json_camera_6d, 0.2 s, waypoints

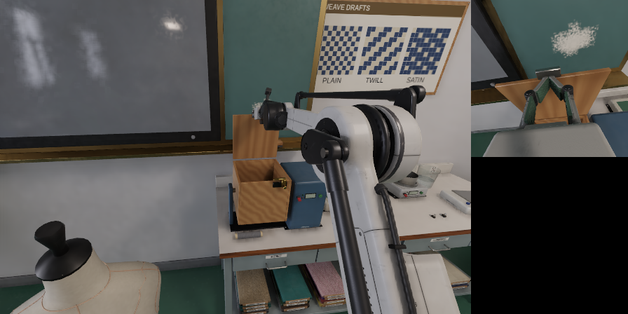R 112 -210 1022, -12 -14 98, 99 -5 11, 0. Base. Camera 800, 0 -92 -40
{"arm": {"position": [0.112, -0.210, 1.022], "rotation": [-0.035, -0.990, -0.140, 0.993, -0.050, 0.110], "gripper": 0.000}, "base": [0.000, 0.000, 0.000]}

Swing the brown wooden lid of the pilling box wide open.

{"arm": {"position": [0.107, -0.226, 1.055], "rotation": [-0.034, -0.988, -0.148, 0.993, -0.050, 0.109], "gripper": 0.000}, "base": [0.000, 0.000, 0.000]}
